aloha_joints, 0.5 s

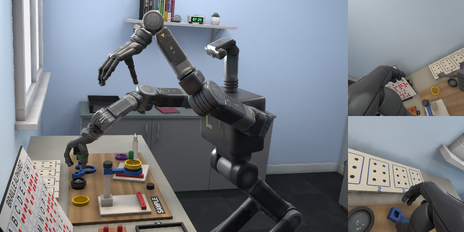R joints 102 -6 -111 39 73 -81 92, 686 -42 72, 0 0 -100, 73 -69 0, 42, tips 15 18 125, 24 75 126, 6 75 125, -10 40 66, -21 39 59. L joints 118 18 -50 57 57 -109 27, 595 180 443, 0 0 -100, -100 0 0, 96, tips 15 12 123, 21 -106 124, 4 -106 125, -13 -107 122, -28 -104 102. Torso joints 225. Base. Camera 973 1408 669, -42 -87 -25, -91 41 7
[2.054, 0.320, -0.869, 0.991, 0.989, -1.904, 0.478, 1.00, 0.015, 0.012, 0.123, 0.021, -0.106, 0.124, 0.004, -0.106, 0.125, -0.013, -0.107, 0.122, -0.028, -0.104, 0.102, 1.780, -0.105, -1.935, 0.685, 1.271, -1.406, 1.606, 0.43, 0.015, 0.018, 0.125, 0.024, 0.075, 0.126, 0.006, 0.075, 0.125, -0.010, 0.040, 0.066, -0.021, 0.039, 0.059, 0.225, 0.000, 0.000, 0.000]

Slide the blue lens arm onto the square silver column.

[2.054, 0.320, -0.869, 0.992, 0.989, -1.904, 0.478, 1.00, 0.015, 0.012, 0.123, 0.021, -0.106, 0.124, 0.004, -0.106, 0.125, -0.013, -0.107, 0.122, -0.028, -0.104, 0.102, 1.689, -0.097, -1.829, 0.675, 1.124, -1.414, 1.615, 0.42, 0.015, 0.019, 0.125, 0.024, 0.074, 0.126, 0.006, 0.074, 0.125, -0.010, 0.040, 0.066, -0.021, 0.039, 0.058, 0.225, 0.000, 0.000, 0.000]
